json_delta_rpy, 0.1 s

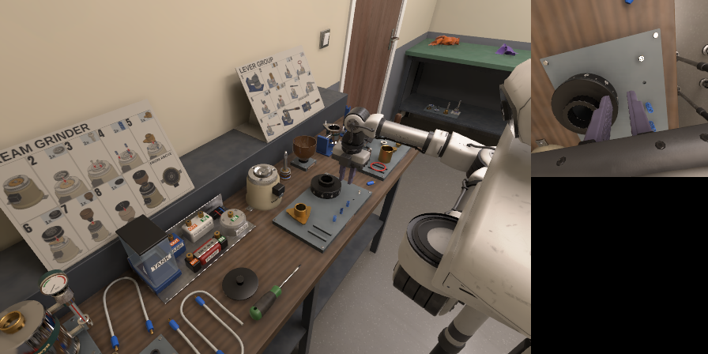R 575 -348 68, 0 0 -100, -100 1 0, 22. Base. Camera 262 440 697, 52 -60 -61, -76 -64 -2

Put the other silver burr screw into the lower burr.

{"arm": {"position": {"x": -10.3, "y": -9.3, "z": -7.4}}}
